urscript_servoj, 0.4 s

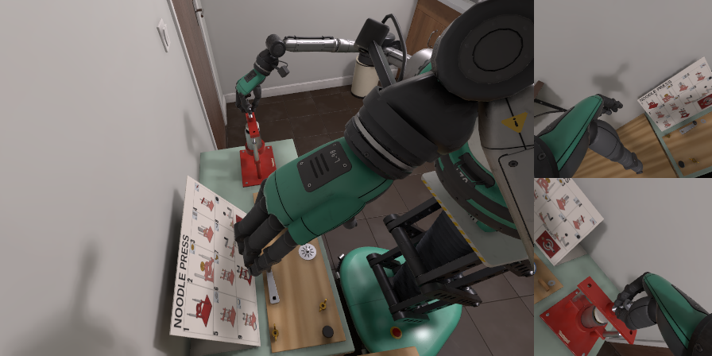R joints 58 83 -44 88 88 -61 -12, 524 -496 292, 4 -7 -100, 97 22 2, 2, tips 15 39 123, 24 51 125, 6 61 127, -10 43 56, -21 40 53. L joints 107 33 -51 88 67 -112 43, 512 154 562, 0 0 -100, -100 0 0, 96, tips 15 12 123, 21 -106 124, 4 -106 125, -13 -107 122, -28 -104 102. Torso joints 289. Base. Camera 553 306 837, -4 -66 -75, -98 17 -9
servoj([1.0167, 1.4423, -0.7662, 1.5347, 1.5410, -1.0691, -0.2067]) # right
rq_move(249) # right
set_thumb([0.015, 0.039, 0.123]) # right
set_index([0.024, 0.051, 0.125]) # right
set_middle([0.006, 0.061, 0.127]) # right
set_ring([-0.010, 0.043, 0.056]) # right
set_little([-0.021, 0.040, 0.053]) # right
servoj([1.8622, 0.5797, -0.8981, 1.5408, 1.1655, -1.9556, 0.7555]) # left
rq_move(0) # left
set_thumb([0.015, 0.012, 0.123]) # left
set_index([0.021, -0.106, 0.124]) # left
set_middle([0.004, -0.106, 0.125]) # left
set_ring([-0.013, -0.107, 0.122]) # left
set_little([-0.028, -0.104, 0.102]) # left
set_torso([0.289])
set_base([0.000, 0.000, 0.0000])

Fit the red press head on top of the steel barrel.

servoj([1.0094, 1.4438, -0.7706, 1.5359, 1.5272, -1.0572, -0.1828]) # right
rq_move(255) # right
set_thumb([0.015, 0.053, 0.118]) # right
set_index([0.022, 0.047, 0.123]) # right
set_middle([0.006, 0.052, 0.123]) # right
set_ring([-0.010, 0.044, 0.056]) # right
set_little([-0.020, 0.040, 0.054]) # right
servoj([1.8616, 0.5816, -0.8971, 1.5433, 1.1664, -1.9561, 0.7561]) # left
set_base([0.000, 0.000, -0.0005])
